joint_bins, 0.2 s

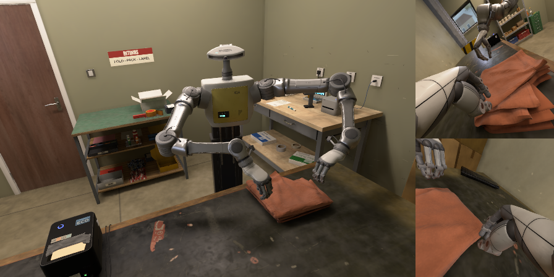R joints 63 36 -70 104 42 -58 56, 665 32 113, -1 12 -99, 84 54 6, 8, tips 17 39 134, 24 63 135, 7 63 135, -11 63 132. L joints 75 79 -112 92 0 33 73, 612 315 114, 6 -24 -97, -42 88 -24, 8, tips 17 -38 134, 25 -63 135, 6 -63 136, -11 -63 132. Torso joints 772. Base. Camera 1448 -247 768, -91 7 -42, 11 99 -8

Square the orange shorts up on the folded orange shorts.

123 141 129 144 130 132 122 21 128 128 128 128 128 128 128 128 128 128 128 128 121 138 134 140 130 124 120 20 128 128 128 128 128 128 128 128 128 128 128 128 128 128 128 128
